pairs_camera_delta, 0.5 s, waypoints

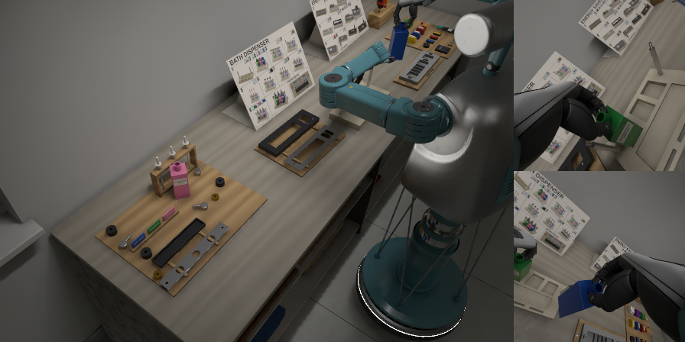R 562 -563 1658, -1 70 72, -65 -54 52, 15, tips 15 33 123, 24 64 125, 6 63 124. L 378 -350 1723, -2 69 73, 53 62 -58, 16, tips 16 -32 124, 24 -63 125, 7 -62 125. Base. Camera 1139, 1 -70 -72

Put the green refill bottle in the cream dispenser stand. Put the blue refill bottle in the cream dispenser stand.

R: position x=-17 y=+1 z=+3 rotation rx=+0.0 ry=+2.4 rz=+2.8 grip=-14 thumb thumb_x=+1 thumb_y=+12 thumb_z=-4 index index_x=-1 index_y=-6 index_z=-2 middle middle_x=+0 middle_y=-7 middle_z=-3 | L: position x=+0 y=+2 z=+2 rotation rx=-0.5 ry=+0.4 rz=-0.3 grip=-15 thumb thumb_x=+1 thumb_y=-2 thumb_z=-1 index index_x=+0 index_y=+0 index_z=+0 middle middle_x=-1 middle_y=+2 middle_z=-1 | base forward=+0 left=+0 turn_left=+0.0
